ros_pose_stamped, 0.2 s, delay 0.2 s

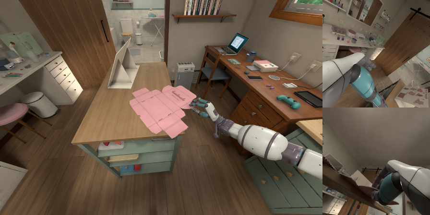R 707 -271 10, 65 73 -22, 20 12 97, 9, tips 22 38 152, 31 66 154, 5 69 153. L 505 620 400, 73 -51 -44, -50 -85 16, 119, tips 21 13 152, 30 -130 154, 6 -130 154. Base. Head -6 46. Camera 219 -8 523, 69 -7 -72, -10 -99 0
right_pose: {position: {x: 0.7068, y: -0.2708, z: 0.0103}, orientation: {x: 0.303, y: 0.721, z: 0.589, w: 0.203}}
right_gripper: {position: 0.0090}
right_thumb: {thumb_x: 0.0217, thumb_y: 0.0383, thumb_z: 0.1525}
right_index: {index_x: 0.0309, index_y: 0.0665, index_z: 0.1538}
right_middle: {middle_x: 0.0054, middle_y: 0.0688, middle_z: 0.1534}
left_pose: {position: {x: 0.5046, y: 0.6204, z: 0.4003}, orientation: {x: 0.830, y: -0.180, z: 0.487, w: 0.204}}
left_gripper: {position: 0.1190}
left_thumb: {thumb_x: 0.0214, thumb_y: 0.0135, thumb_z: 0.1519}
left_index: {index_x: 0.0299, index_y: -0.1296, index_z: 0.1536}
left_middle: {middle_x: 0.0058, middle_y: -0.1301, middle_z: 0.1545}
base: {forward: 0.0000, left: 0.0000, turn_left: 0.000}
head: {pan: -0.105, tilt: 0.803}

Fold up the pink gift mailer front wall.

right_pose: {position: {x: 0.6737, y: -0.3073, z: 0.0252}, orientation: {x: 0.303, y: 0.721, z: 0.589, w: 0.203}}
right_gripper: {position: 0.0485}
right_thumb: {thumb_x: 0.0217, thumb_y: 0.0192, thumb_z: 0.1531}
right_index: {index_x: 0.0297, index_y: 0.0920, index_z: 0.1547}
right_middle: {middle_x: 0.0055, middle_y: 0.0915, middle_z: 0.1542}
left_pose: {position: {x: 0.5043, y: 0.6202, z: 0.4005}, orientation: {x: 0.830, y: -0.180, z: 0.487, w: 0.204}}
base: {forward: -0.0001, left: 0.0002, turn_left: 0.000}
head: {pan: -0.107, tilt: 0.803}
